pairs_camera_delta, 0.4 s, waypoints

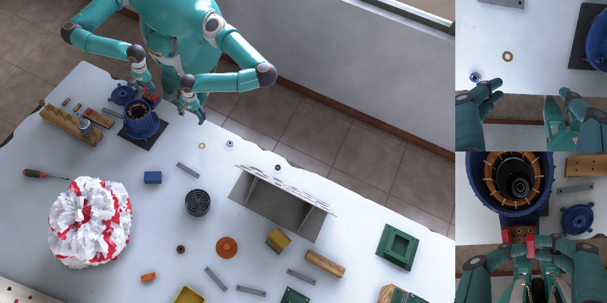R -374 -280 1642, -5 46 89, -88 -44 18, 8, tips 0 -13 129, 12 12 130, -12 11 130. L -165 -161 1629, -5 45 89, -88 -44 17, 91, tips 0 55 145, 12 -54 146, -12 -54 147. Base. Camera 1529, 4 -46 -89

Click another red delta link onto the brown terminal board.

R: position x=+0 y=+2 z=+4 rotation rx=+0.2 ry=-0.6 rz=-0.3 grip=-8 thumb thumb_x=+0 thumb_y=+4 thumb_z=-3 index index_x=+0 index_y=-4 index_z=-2 middle middle_x=+0 middle_y=-5 middle_z=-3 | L: position x=+0 y=+0 z=+0 grip=+1 thumb thumb_x=+0 thumb_y=+0 thumb_z=+0 index index_x=+0 index_y=+0 index_z=+0 middle middle_x=+0 middle_y=+0 middle_z=+0 | base forward=+0 left=+0 turn_left=+0.0
